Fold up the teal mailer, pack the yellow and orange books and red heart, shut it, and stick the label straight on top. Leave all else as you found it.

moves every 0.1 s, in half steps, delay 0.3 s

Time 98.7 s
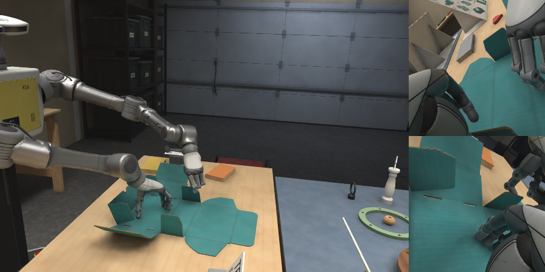C517 R457646498501600501579499562092t510496634i524605635m507604634r488606631e368565434 L495635516519598492482512598012t516471622i518431624m507453580r489456571e418575603

Rm500503502 L500508512509524487500t501495500i500505500e500494493
Rt500503500m501504502 L500504512509526487500t501495500i500505500
Rm501505503 L497508512509526487500t501496500i501505500
Rm501506503 L498506513507524485500t501495500i501505500
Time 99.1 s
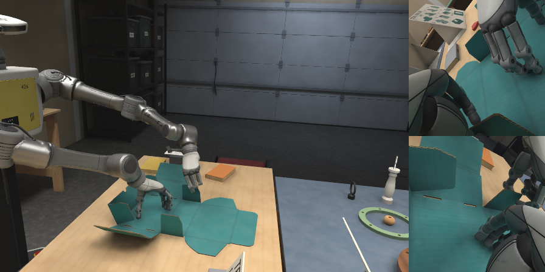C517 R457646498502600500578499562093t509494633i524605635m506603634r488606631e369566435 L494636519528596493502507600004t517465622i519437624m507453580r489456571e418575604

Rt501504501 L499504509505514492500t501496500i501505499
Rm500507502 L498500503t501496500
Rt501505501m500507502 L484488502t501495498i501506497
Rm500508502 L468476508t502483492i503517489m500500497r500500498
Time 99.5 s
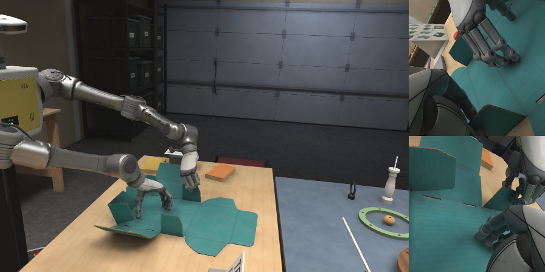C517 R457646498502600501579498562093t510495633i524605635m507603635r488606631e369566435 L494638522537593492520501598000t518459622i520442624m507453580r489456571e418575605

Rt501505502m500509502 L456476512t503473485i506526480r500500497
Rt501506502 L452482512t503471483i506527478m500500496r500500497
Rm500510502 L450490511t504470483i507528477m500500497r500500497
Rm500511501 L447498508499496502500t504471483m500500497r500500497e495496544
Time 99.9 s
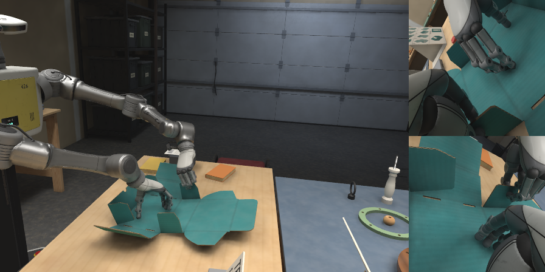C517 R457646498502600501579498562093t510495633i524605635m507603635r488606631e368566434 L490635523537593493520499598000t518458622i520444624m507453579r489456570e418574610

Rt501507501 L449504505499490502500t504471483i507528478m500500497r500500497
Rm499512501 L452512500501482503500t504471483m500500497r500499497
L459514493501474503500t504471483m500500497r500499497
Rm499512501 L467516488501468503500t504471483m500500497r500499497
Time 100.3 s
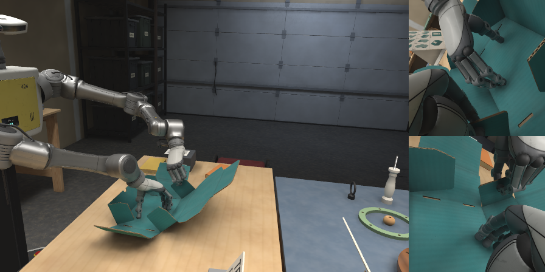C517 R457646498502600501579498562093t510495634i524605635m507603636r488606631e368566434 L480633525538592493518500598000t518457622i520444624m507453574r489456566e417573621

Rm499513501 L475516484499464502500t504470483m500500497r500499497
R493532496t501507501 L481516481499464502500t504470483m500500497
R492518495m499513500 L486516481499464502500t504470483m500499498r500499499
R488502490m499513500 L489516481499464502500t504471483i507528477r500499499
